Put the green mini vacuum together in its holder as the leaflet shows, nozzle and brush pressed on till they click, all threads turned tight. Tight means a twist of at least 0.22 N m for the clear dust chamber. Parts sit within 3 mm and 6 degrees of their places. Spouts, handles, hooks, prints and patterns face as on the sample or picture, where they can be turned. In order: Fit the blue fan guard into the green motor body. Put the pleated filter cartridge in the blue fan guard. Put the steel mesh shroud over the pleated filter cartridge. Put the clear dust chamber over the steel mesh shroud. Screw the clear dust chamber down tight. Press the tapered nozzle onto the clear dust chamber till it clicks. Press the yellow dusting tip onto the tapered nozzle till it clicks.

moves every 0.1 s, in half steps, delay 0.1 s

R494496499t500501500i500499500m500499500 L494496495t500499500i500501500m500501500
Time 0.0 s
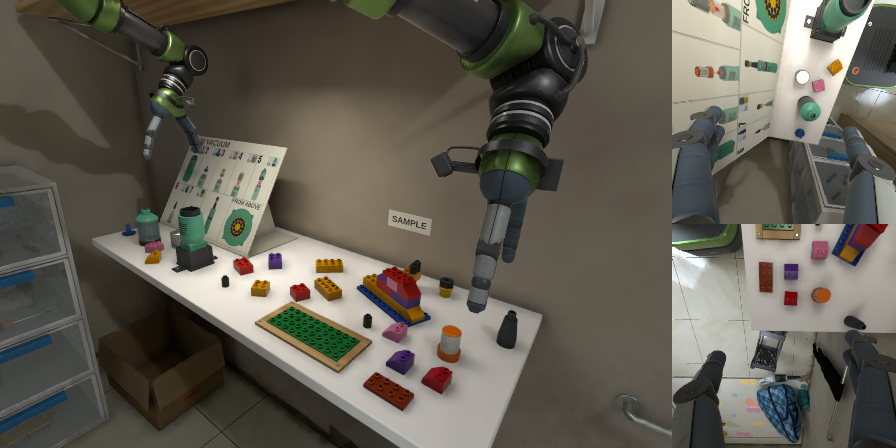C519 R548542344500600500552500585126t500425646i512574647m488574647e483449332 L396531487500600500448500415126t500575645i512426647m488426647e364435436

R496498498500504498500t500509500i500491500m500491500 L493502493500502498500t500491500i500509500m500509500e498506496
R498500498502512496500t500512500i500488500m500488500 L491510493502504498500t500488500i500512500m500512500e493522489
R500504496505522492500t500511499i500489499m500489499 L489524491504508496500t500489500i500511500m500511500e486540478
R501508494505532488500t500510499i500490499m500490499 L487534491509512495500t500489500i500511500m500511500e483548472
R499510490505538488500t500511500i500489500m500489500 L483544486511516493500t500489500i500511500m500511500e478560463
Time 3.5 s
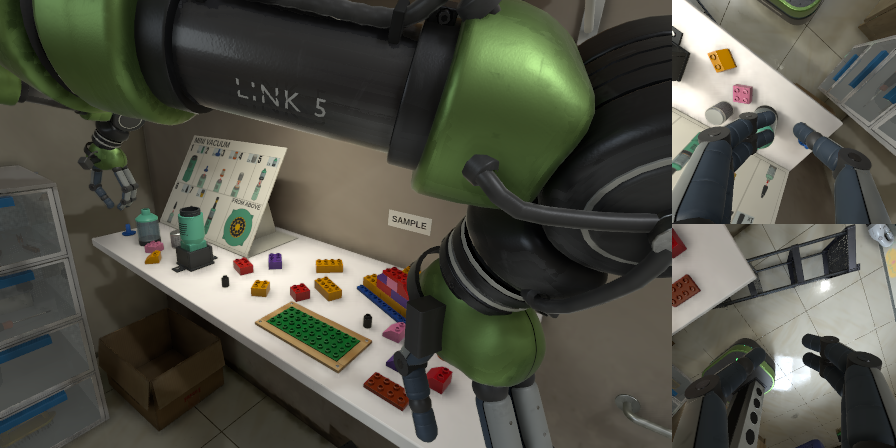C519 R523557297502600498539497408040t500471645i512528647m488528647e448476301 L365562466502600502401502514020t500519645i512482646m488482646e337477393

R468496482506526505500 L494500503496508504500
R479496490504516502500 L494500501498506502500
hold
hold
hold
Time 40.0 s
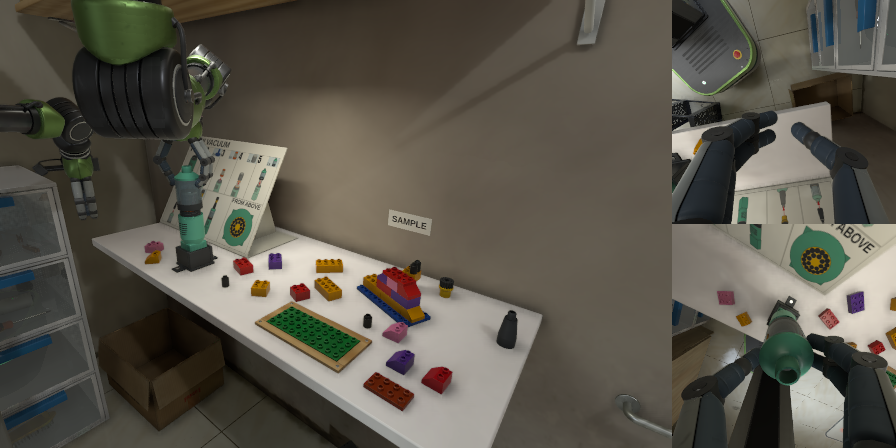C519 R419541446502600500600498494045t500470645i512532646m488531646e445497360 L347567464500600500443500582015t500517646i512484647m488484647e335496368

R500512498
R500510498
R500506498
hold
hold
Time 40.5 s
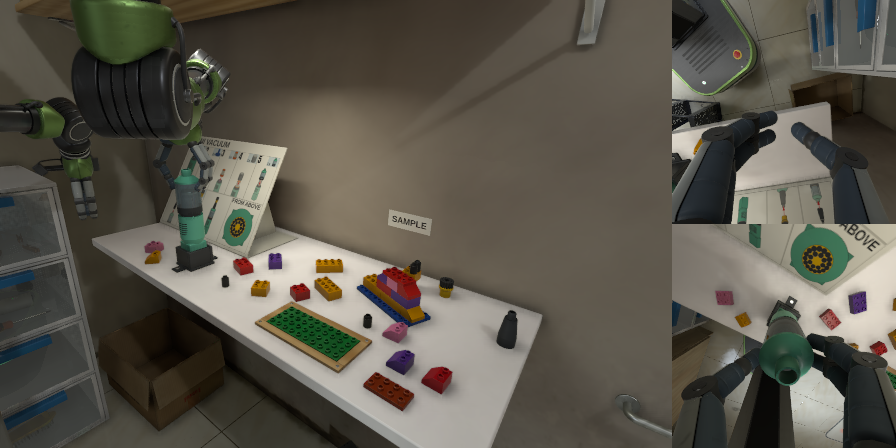C519 R419543446502600500600498494045t500470645i512532646m488531646e445497359 L347567464500600500443500582015t500517646i512484647m488484647e335496368

R500498498
hold
hold
R500500498
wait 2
R500500500502538500500t500517496i500483496m500483496
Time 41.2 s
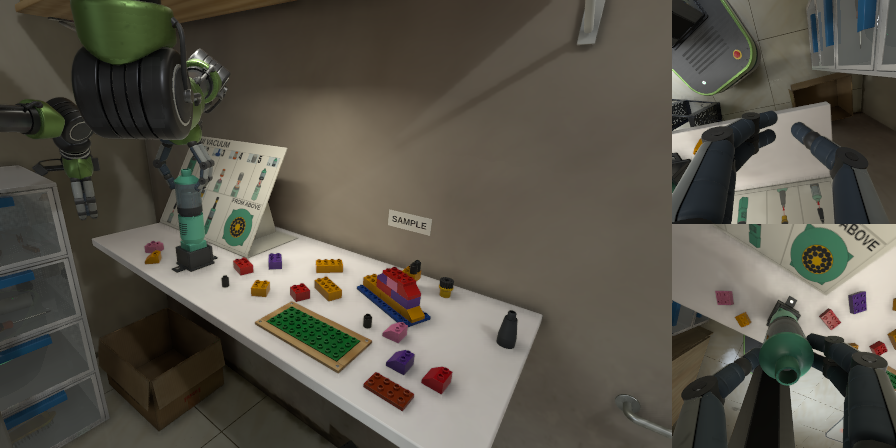C519 R419543446502600500600498494045t500469645i512532646m488531646e445497359 L347567464500600500443500582015t500517646i512484647m488484647e335496368

R500500500502576500500i500482496
R502500500504604500500t500518496
R502502500504614500500
R500502500504616500500
R500502500504610500500t500514497i500488497m500488497
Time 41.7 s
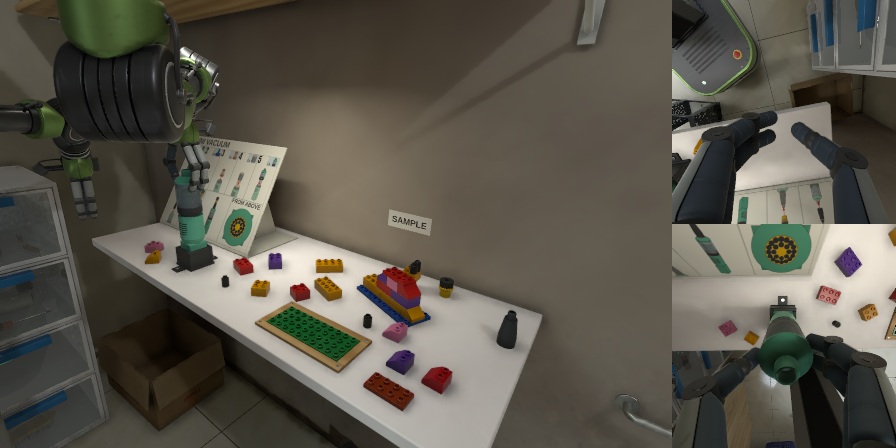C519 R419543446503600499573498432045t500469645i512531646m488531646e446497350 L347567464500600500443500582015t500517646i512484647m488484647e335496368

R502500500504578502500t500505499i500496499m500496499
R502500498504538504500t500499500i500501500m500501500
R502500498502498504500t500498500i500502500m500502500
R502500498500470502500t500497500i500503500m500503500
R502500498500440500500t500497500i500504500m500504500
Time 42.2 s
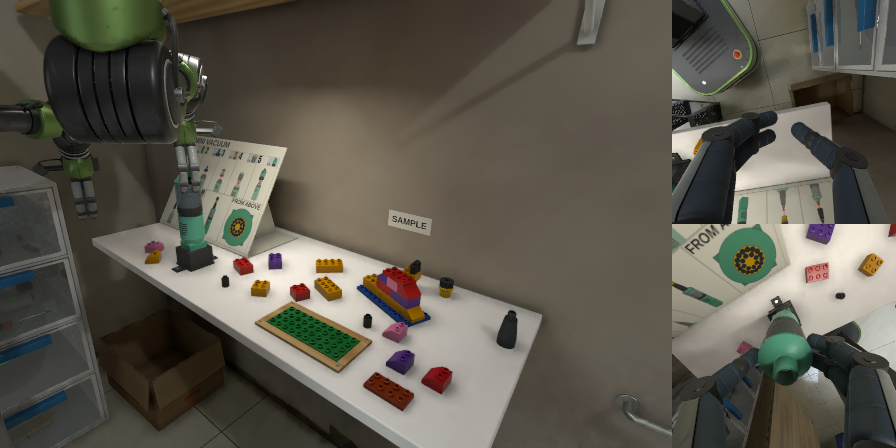C519 R419543446500600500553500415050t500466645i512534646m488533646e447497347 L347567464500600500443500582015t500517646i512484647m488484647e335496368

R500500498500418500500i500503500
R498498498500402500500t500498500
R498498498500394502500t500498500
R498498500500392502500
R500498498502392502500
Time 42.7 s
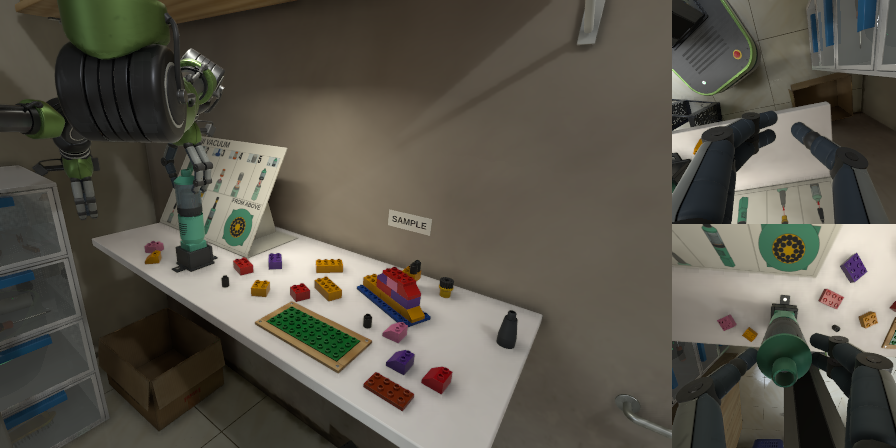C519 R419543446500600500595499469056t500463645i512536646m488536646e445497355 L347567464500600500443500582015t500517646i512484647m488484647e335496368

R500498498500394502500
R500498498500402502500t500504500i500496500m500496500
R500498500500444500500t500505500i500495500m500495500
R500498498500496500500
R500500498500548500500t500501500i500499500m500499500
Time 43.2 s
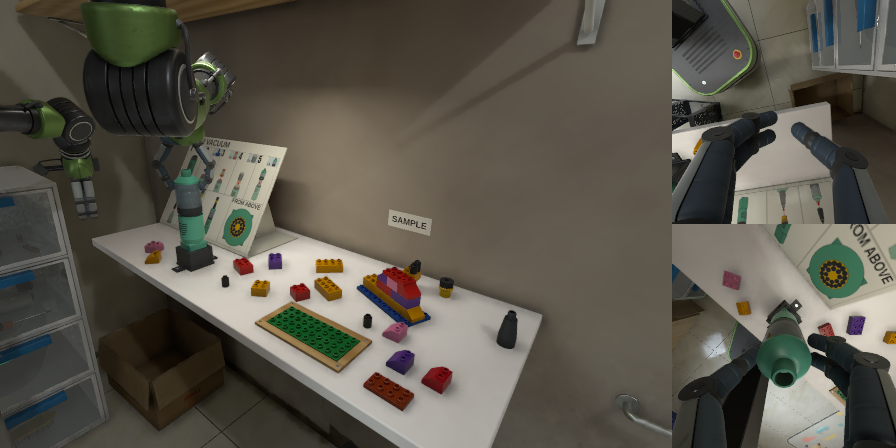C519 R419543446500600500597500522049t500466645i512532646m488533646e444497364 L347567464500600500443500582015t500517646i512484647m488484647e335496368

R500500498500582500500t500511498i500492499m500492499
R500500498500600500500t500523493i500483496m500483496
R500500498500606500500t500529490i500478494m500477494
R500498498502606500500t500525492i500480495m500480495
R500498500502606500500t500523493m500479495
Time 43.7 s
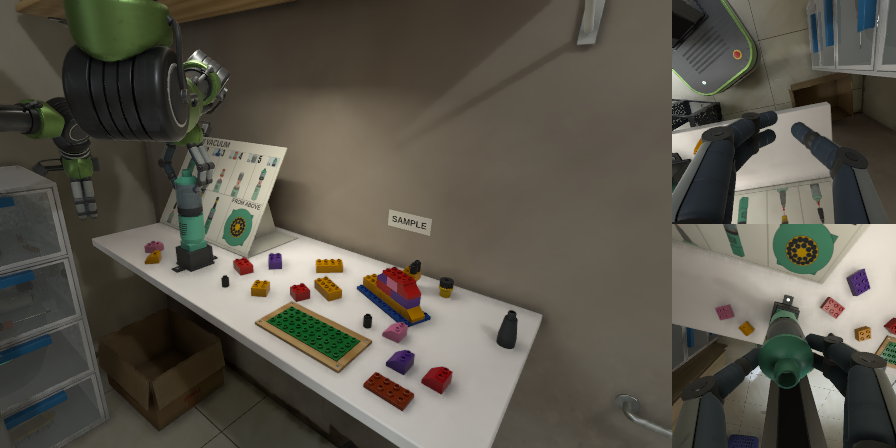C519 R420543446500600499590499456044t500470644i512531646m488531646e445497353 L347567464500600500443500582015t500517646i512484647m488484647e335496368

R500498500502606500500t500521494i500482495m500481495
R500498500502600500500t500515496i500487497m500486497
R498498498502570500500t500505499i500495499m500495499
R498498498502534500500t500499500i500501500m500501500
R498498498502498500500t500499500i500502500m500502500
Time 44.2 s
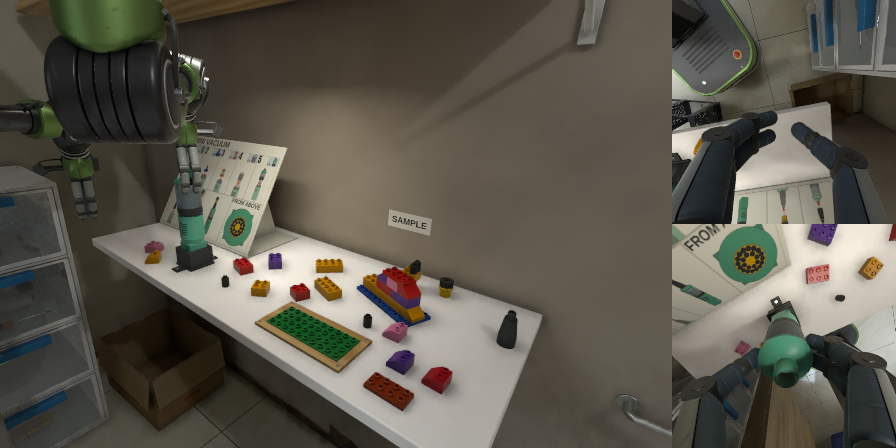C519 R420543446500600500548500412047t500468644i512532646m488532646e447497347 L347567464500600500443500582015t500517646i512484647m488484647e335496368

R498498498502470500500t500498500i500503500m500503500
R500498498500440500500t500497500i500503500m500503500
R500498498500416500500i500503500m500503500
R500498498500400502500
R498498498500394502500t500498500m500501500
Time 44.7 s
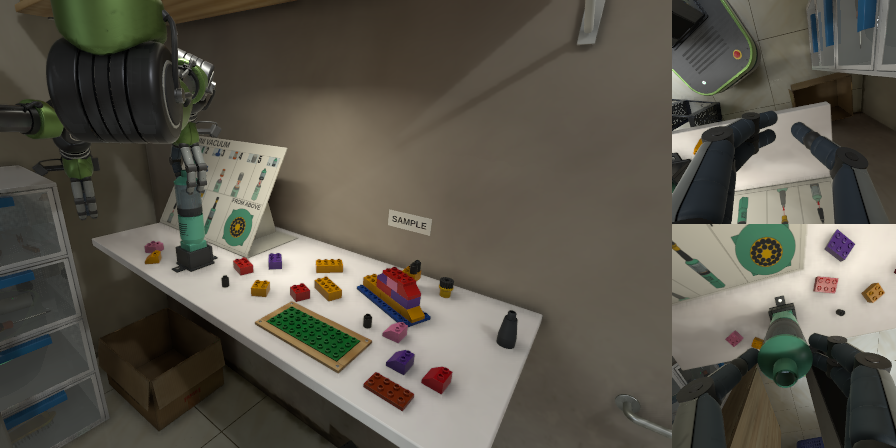C519 R420543446501600500580499441054t500465644i512536646m488536646e446497351 L347567464500600500443500582015t500517646i512484647m488484647e335496368

R498498498500394502500
R498498498500394500500t500498500
R500498498500394500500t500499501
R500498498500400502500t500504501i500496500m500496500
R500498498500444502500
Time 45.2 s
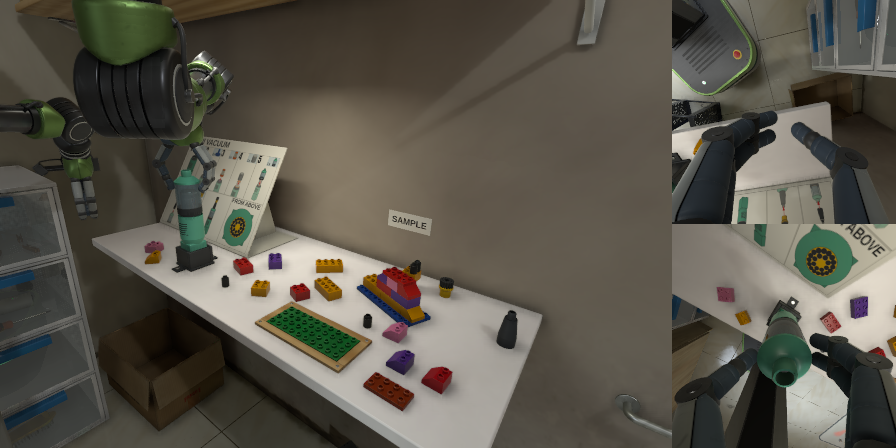C519 R419543446500600500599500515055t500464645i512535646m488536646e445497363 L347567464500600500443500582015t500517646i512484647m488484647e335496368

R500500498500496502500t500505500i500495500m500495500
R500500498500548500500t500501500i500499500m500499500
R500500498500582500500t500511498i500492499m500492499
R500500498500600500500t500523493i500484496m500483496
R500500498500606500500t500528490i500479494m500478494
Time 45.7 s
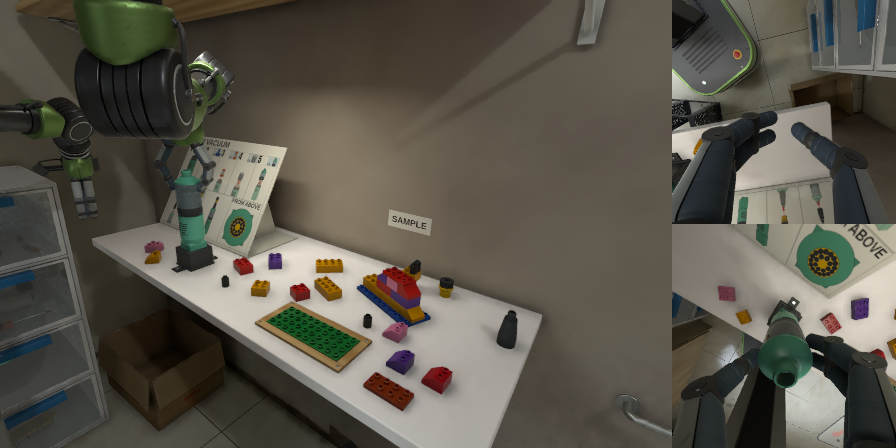C519 R419543446500600500599500486045t500469645i512531646m488532646e445497358 L347567464500600500443500582015t500517646i512484647m488484647e335496368

R500500500500606500500t500523492i500482495m500480495
R500498500502606500500t500521494i500482496
R500498500502606500500t500519495i500483496m500482496
R500498498502602500500t500514497i500488498m500487498
R498498498502572500500t500505499i500496499m500495499
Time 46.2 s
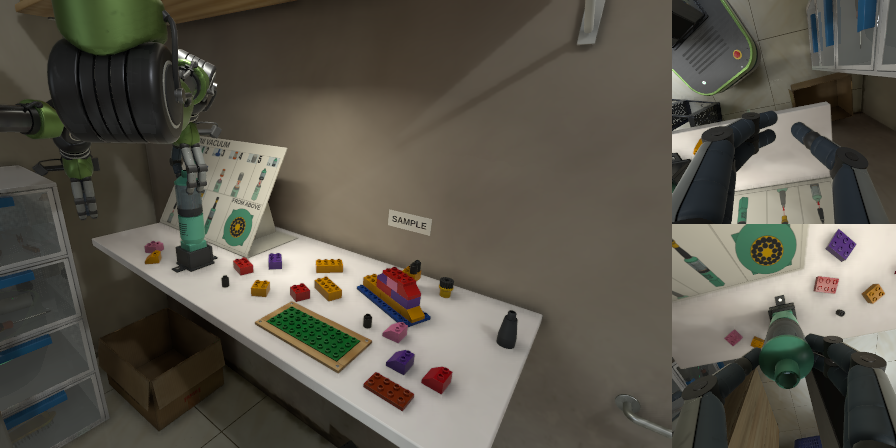C519 R420543446500600499560499420045t500470645i512531646m488532646e446497348 L347567464500600500443500582015t500517646i512484647m488484647e335496368

R498498498502534500500t500499500i500501500m500501500
R498498500502496500500t500498500i500502500m500502500
R500498498502470500500t500498500i500503500m500503500
R500498498500440500500t500497500i500503500m500503500
R500498496500416500500m500503500
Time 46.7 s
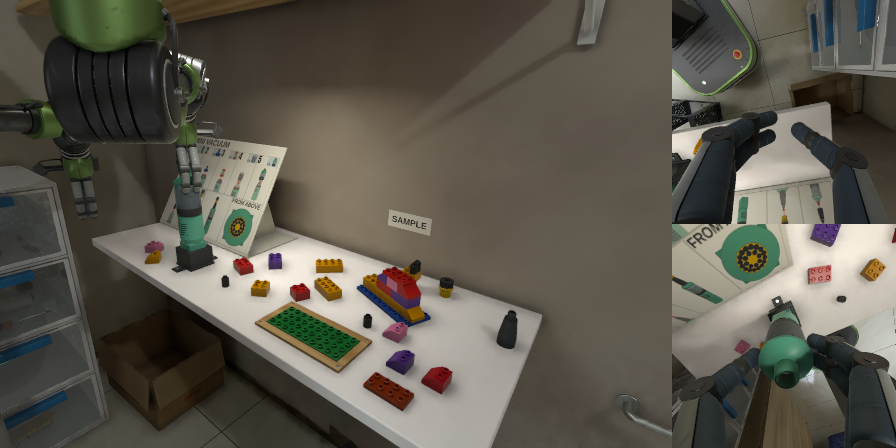C519 R420543446500600500560500420051t500466645i512534646m488535646e447497348 L347567464500600500443500582015t500517646i512484647m488484647e335496368

R498498498500400500500i500502500m500501500
R498498498500394502500
R498498500500394502500
R500498498500394502500
R500498498500394500500
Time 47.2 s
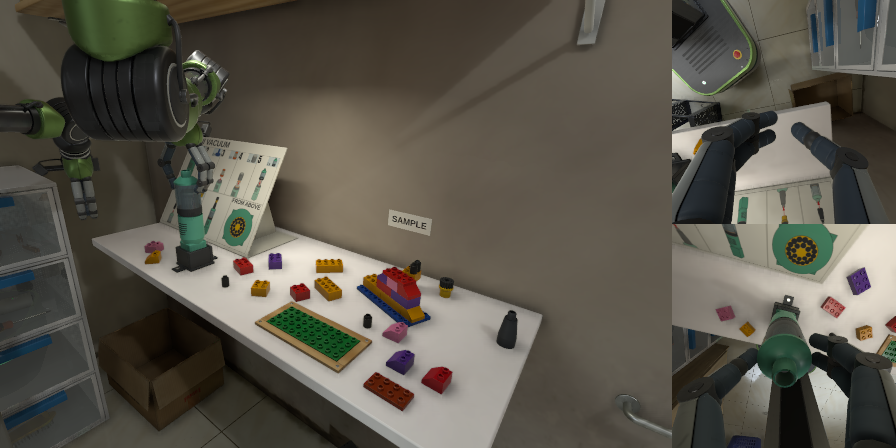C519 R419543446500600500599500484054t500465645i512535646m488537646e445497358 L347567464500600500443500582015t500517646i512484647m488484647e335496368

R500498498500400500500t500504500i500496500m500496500
R500498498500444502500m500495500
R500500498500496502500t500504500i500495500m500495500
R500500498500548500500t500500501i500500501m500500501
R500500498500582500500t500511498i500492499m500492499
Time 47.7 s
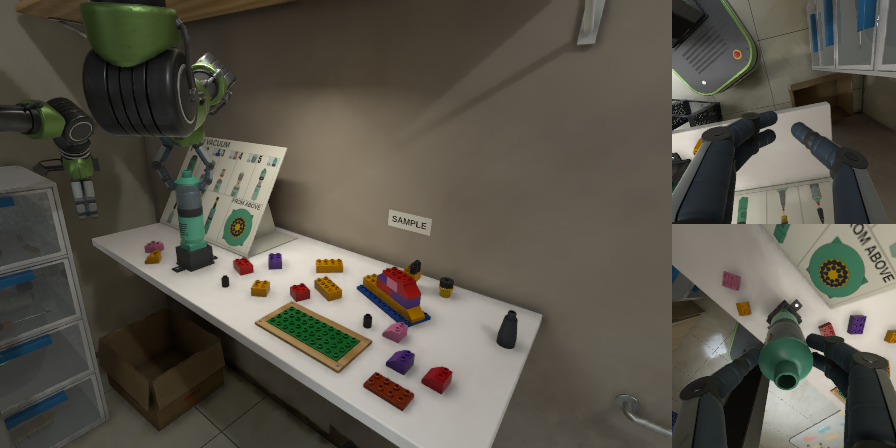C519 R419543446500600500599500514049t500467645i512532646m488534647e445497363 L347567464500600500443500582015t500517646i512484647m488484647e335496368

R500500496500600500500t500523493i500484496m500482496
R500500498500606500500t500528490i500478494m500477494
R500500498500606500500t500523492i500481495m500480495
R500500500502606500500t500521493
R500500500502608500500t500519495i500483496m500481496
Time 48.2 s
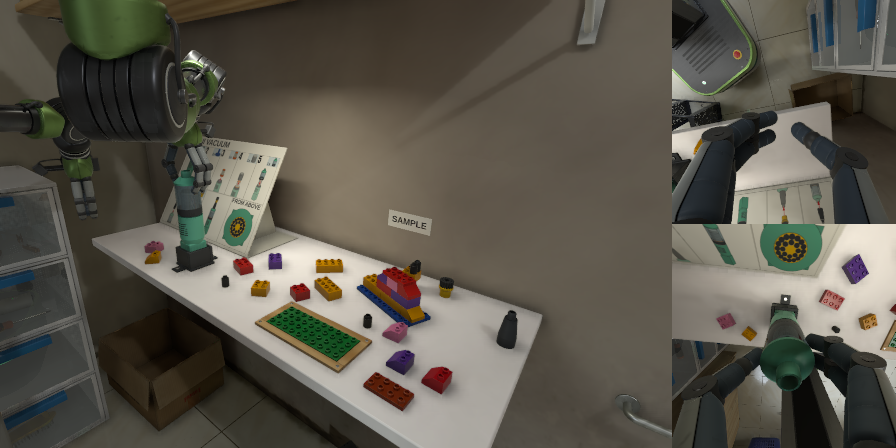C519 R420544446500600499582499442045t500470644i512531646m488533647e446497351 L347567464500600500443500582015t500517646i512484647m488484647e335496368

R500498500502602500500t500518495i500484496m500483496
R498498500504572500500t500517496i500485497
R498498498504538500500t500516496m500484497
Ri500486497
Rt500516496m500485497
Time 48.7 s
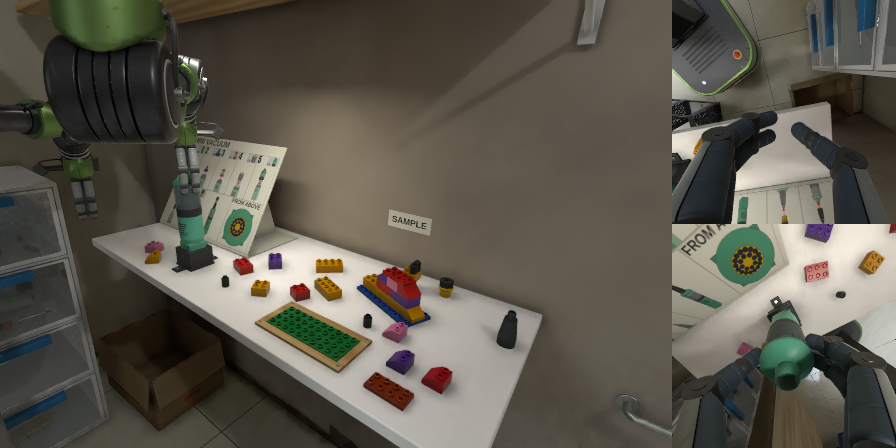C519 R420544446500600500546500411045t500470645i512531646m488533647e447497347 L347567464500600500443500582015t500517646i512484647m488484647e335496368

Ri500487497
hold
Rt500508499i500493499m500493499
R500498500500498500500t500501500i500499500m500499500
R500498500500490500500t500499500i500502500m500502500
R500498500500476500500t500498500i500503500m500503500
R500498498500454500500t500497500i500503500m500504500
R500500496500426500500i500503500
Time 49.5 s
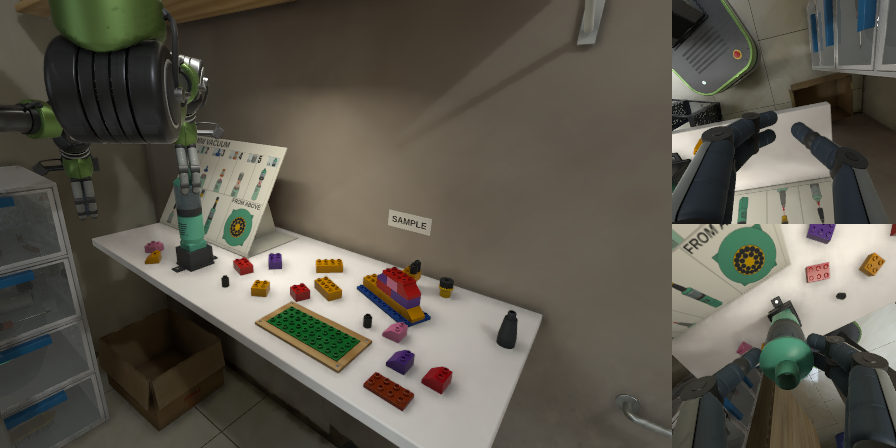C519 R419543446500600500553500415051t500467645i512534647m488535647e447497348 L347567464500600500443500582015t500517646i512484647m488484647e335496368

R500500496500404500500t500498500m500501500
R498498498500394500500t500498500
R498498500500390502500
R498498498500388502500
R500498498500388502500
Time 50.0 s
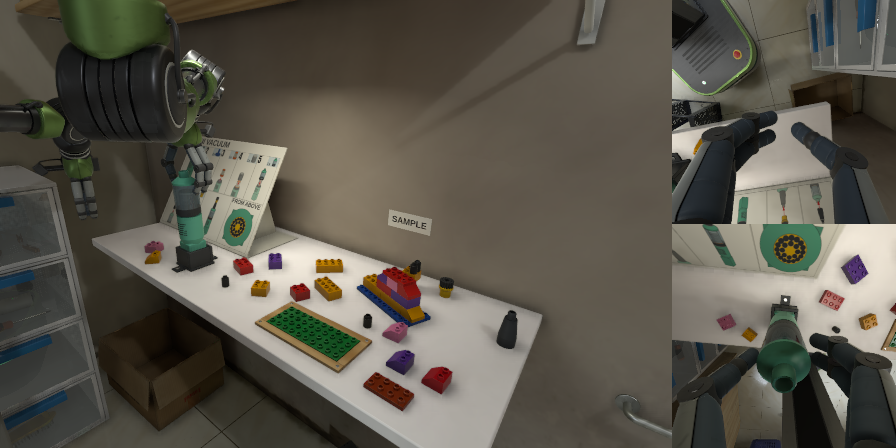C519 R419544446501600500596499471056t500464645i512536647m488537647e445497357 L347567464500600500443500582015t500517646i512484647m488484647e335496368

R500498498500388502500t500499500
R500498498500418502500t500505500i500495500m500495500
R500498498500468500500t500505500
R500500498500524500500i500495500m500495500
R500500498500568500500t500500501i500499500m500499500
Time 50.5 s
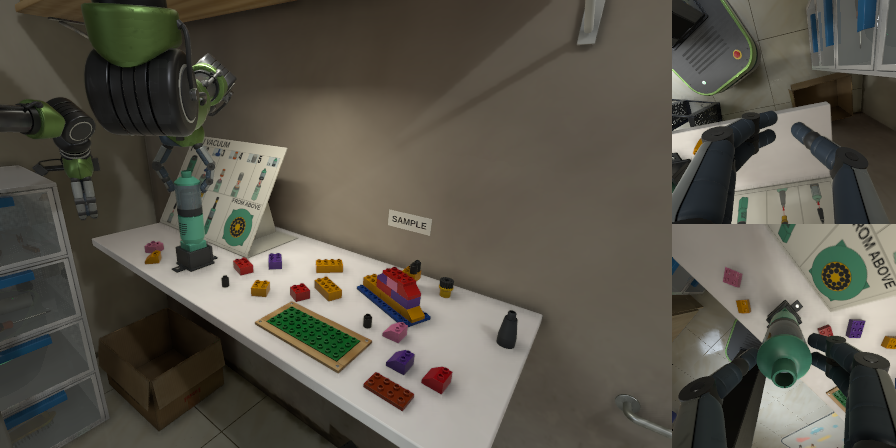C519 R419544446500600500596500527049t500467645i512532647m488534647e444497364 L347567464500600500443500582015t500517646i512484647m488484647e335496368

R500500498500596500500t500510498i500493499m500492499
R500500498500608500500t500520494i500486496m500485496
R500500498500610500500t500525491i500482495m500481495
R500498500502610500500t500520494i500484496m500483496
R500498500502610500500
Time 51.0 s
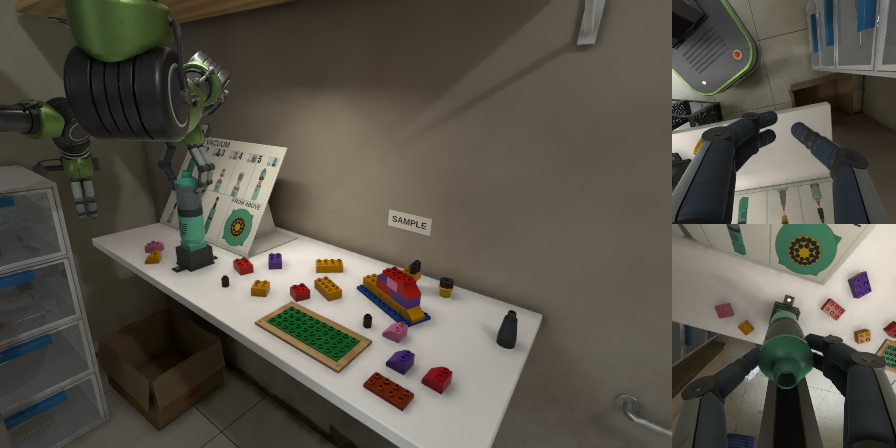C519 R420544446500600499591499458044t500470644i512530646m488532646e445497353 L347567464500600500443500582015t500517646i512484647m488484647e335496368

R500498500502610500500t500518496i500485497m500484497
R500498498502590500500t500509498i500492499m500492499
R498496498502556500500t500501500i500499500m500499500
R498496498502516500500t500499500i500501500m500501500
R498498500502484500500t500498500i500503500m500503500
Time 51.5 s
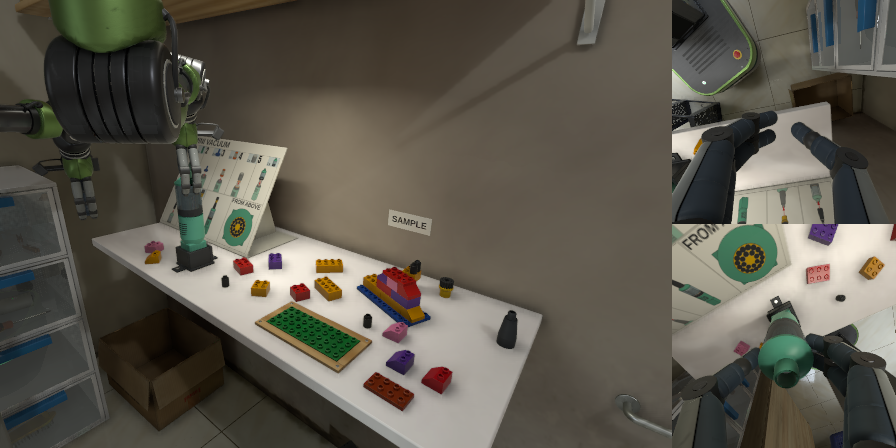C519 R420544446500600499548500412047t500468645i512531647m488533647e447497347 L347567464500600500443500582015t500517646i512484647m488484647e335496368

R498498498502454500500t500497500i500504500m500504500
R500498498500426500500
R500498496500404500500m500501500
R498498498500392502500t500498500
R498500498500388502500
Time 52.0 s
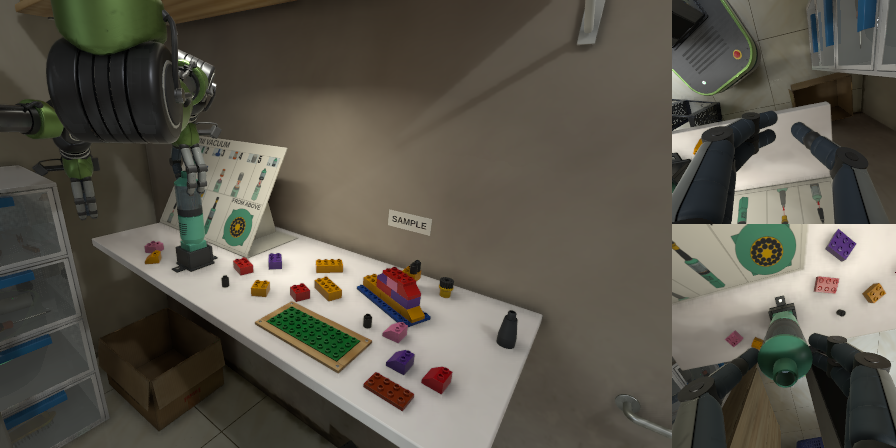C519 R420544446501600500581499441054t500465645i512535647m488537647e446497352 L347567464500600500443500582015t500517646i512484647m488484647e335496368

R500498500500388502500i500501500
R500498498500390500500t500499500
R500498498500390500500
R498498498500418502500t500504501i500495500m500495500
R498498498500466502500
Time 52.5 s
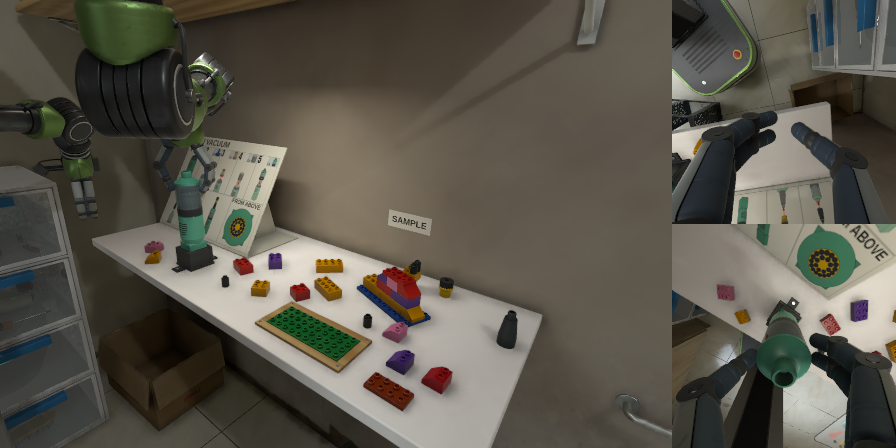C519 R420544446501600500598499519055t500464645i512536647m488536647e444497364 L347567464500600500443500582015t500517646i512484647m488484647e335496368

R500500498500524500500t500505500i500495500m500495500
R500500498500568500500t500503499i500498499m500498499
R502500498500596500500t500512497i500492498m500491498
R502500498500608500500t500521493i500485496m500484496
R500498498500610500500t500523493i500482496m500482496
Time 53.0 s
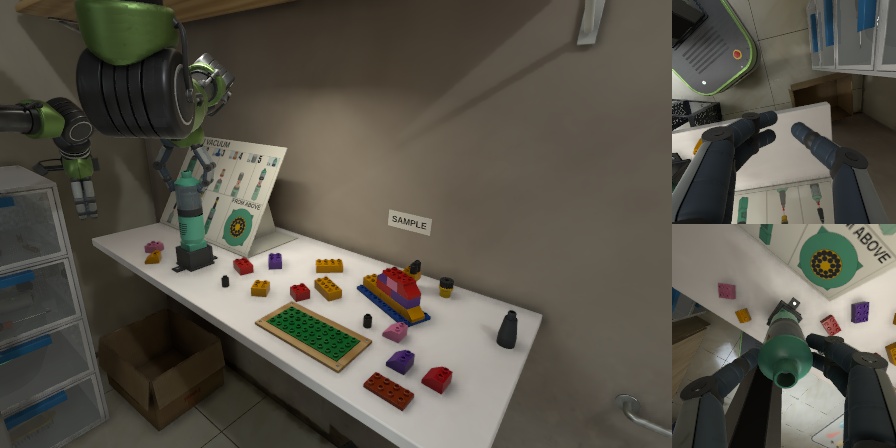C519 R419544446500600500599500489047t500468645i512531646m488532646e445497357 L347567464500600500443500582015t500517646i512484647m488484647e335496368

R500498500502610500500i500481496m500481496
R500498500502610500500i500482496
R500498498502612500500t500520494m500482496
R498498498502590500500t500510498i500491499m500491499
R498498498502554502500t500501500i500499500m500500499
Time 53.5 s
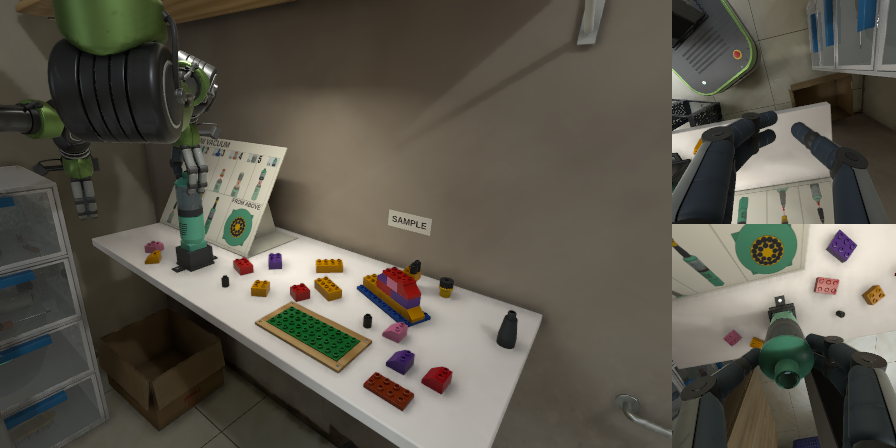C519 R420544446501600499560499420045t500469644i512531646m488532646e447497348 L347567464500600500443500582015t500517646i512484647m488484647e335496368

R498496500502514502500t500499500i500501500m500501500
R498498500502484500500t500498500i500503500m500503500
R498498498502456500500t500497500i500503500m500503500
R498498496500426500500
R500498496500404500500
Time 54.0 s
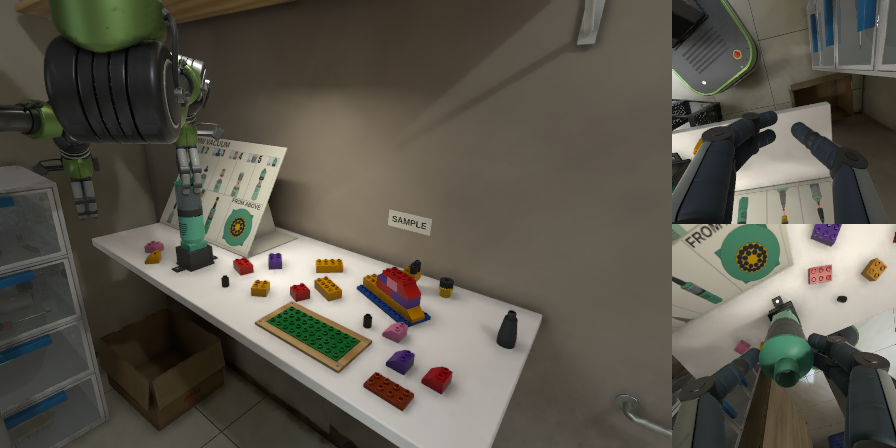C519 R419544446500600500560500420052t500466645i512535646m488535647e446497348 L347567464500600500443500582015t500517646i512484647m488484647e335496368

R500498498500392500500t500498500i500501500
R498500498500390502500i500501500
R498498500500388502500
R500498500500388502500t500499501i500501500
R500498498500388500500
